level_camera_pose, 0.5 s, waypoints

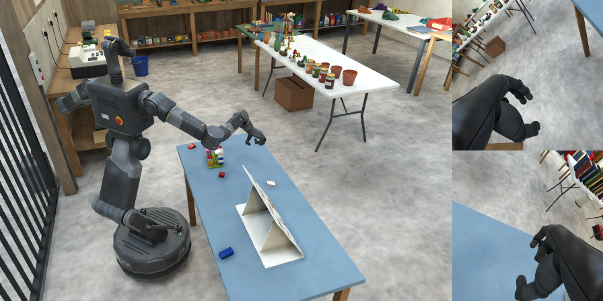R 147 1101 1683, -8 100 -1, 100 8 6, 36, tips 16 11 112, 15 82 113, 6 43 74, -10 40 66, -22 39 59. L -675 1088 2098, 0 100 0, -82 0 -57, 41, tips 15 -19 124, 24 -74 125, 6 -75 125, -10 -40 66, -21 -39 60. Base. Camera 1260, -1 56 83, 100 3 0
R537775671492600499600508506036t500500500i500500500m500500500r500500500l500500500 L331772775500600500418500443041t500500500i500500500m500500500r500500500l500500500 B500500500

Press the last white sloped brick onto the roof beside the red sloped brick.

R555789643493600499600507506036i501500500l500500501 Li500499500r500500498
